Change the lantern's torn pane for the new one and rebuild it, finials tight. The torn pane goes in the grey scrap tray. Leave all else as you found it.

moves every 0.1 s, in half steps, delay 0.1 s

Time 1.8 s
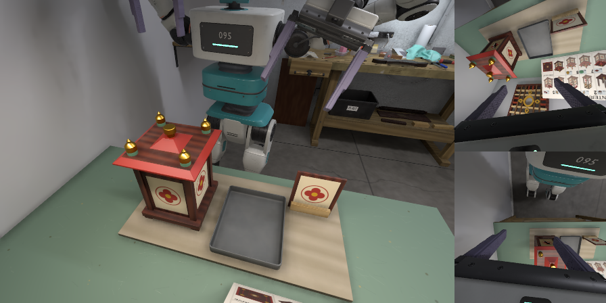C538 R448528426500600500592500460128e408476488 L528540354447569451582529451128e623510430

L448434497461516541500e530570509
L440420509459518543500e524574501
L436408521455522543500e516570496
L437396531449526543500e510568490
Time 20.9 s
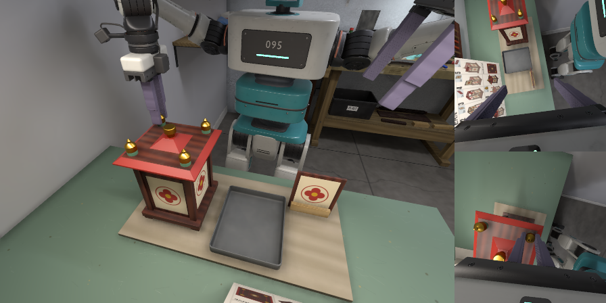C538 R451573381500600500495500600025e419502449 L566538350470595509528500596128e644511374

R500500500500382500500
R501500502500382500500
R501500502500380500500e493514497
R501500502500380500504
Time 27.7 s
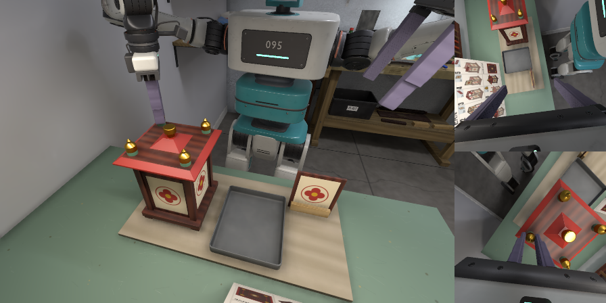C538 R451573381500600500547500412025e414516445 L566538350470595509528500596128e644511374

R500500500500382500500
R500500500500388500510e500508496
R500500500500420500508
R500500500500456500500
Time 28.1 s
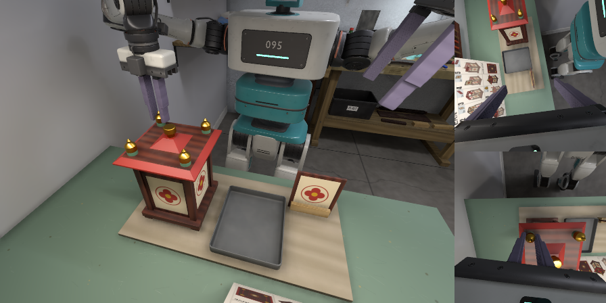C538 R451573381500600500597500475025e413518445 L566538350470595509528500596128e644511374

R500500500500482500500
hold
hold
R500500500500500500500
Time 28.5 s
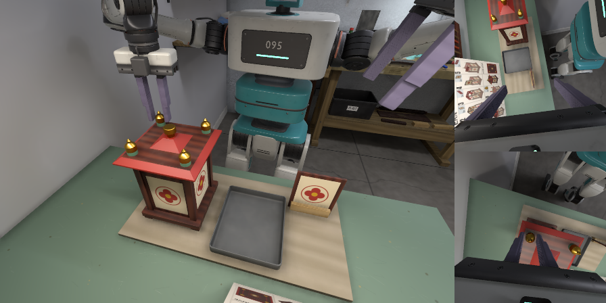C538 R451573381500600500599500488033e413518445 L566538350470595509528500596128e644511374

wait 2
R500500500500534500500
R500500500500570500500
R500500500500594500500e502488503
R500500500500610500500
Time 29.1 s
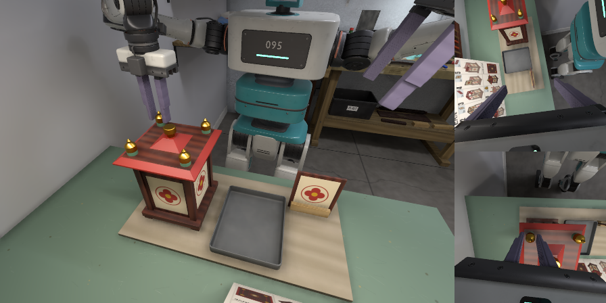C538 R451573381500600500585500447033e413517445 L566538350470595509528500596128e644511374

R500500500500618500500
R500500500500618500500e503486505
R500500500500618500500
R500500500500618500500
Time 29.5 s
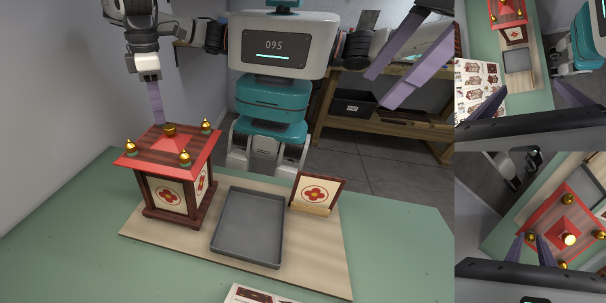C538 R451573381500600500512500401033e414514446 L566538350470595509528500596128e644511374

R500500500500618500500e503484505
R500500500500620500500
R500500500498620501500
R500500500498618501500e504486507
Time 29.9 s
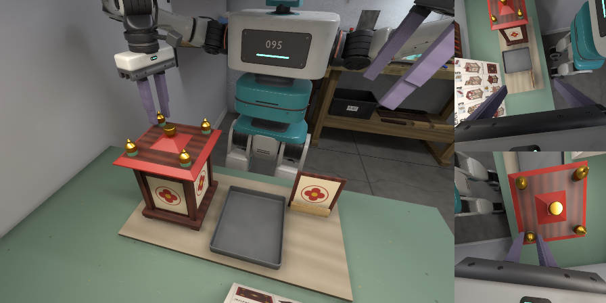C538 R451573381500600500430500429033e415512446 L566538350470595509528500596128e644511374

R500500500500618500500
R500498500500618500500
R500500500500618500500e506482506
R500500500498618501500
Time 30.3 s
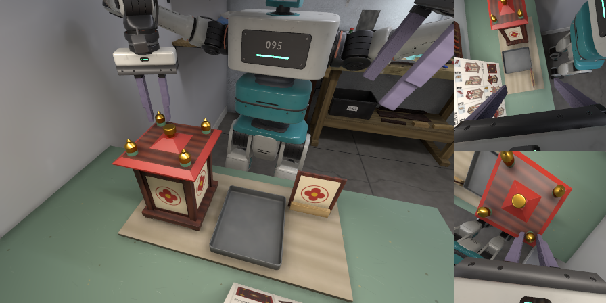C538 R451573381500600500400500498033e416509447 L566538350470595509528500596128e644511374

R500500500498620501500
R500500500500620500500e508482505
R500500500500618500500
R502500499500618500500
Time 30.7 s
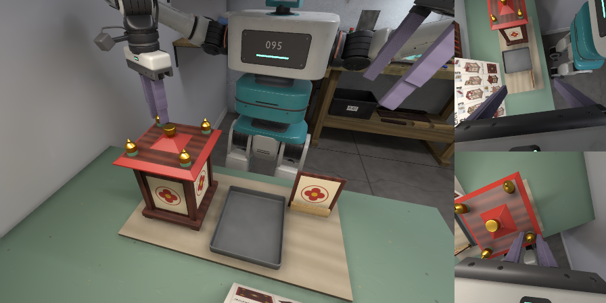C538 R451573381500600500445500584033e418504448 L566538350470595509528500596128e644511374

R500500500500618500500e509478506
R500500500500618500500
R500500500500618500500
R500500500500612500486
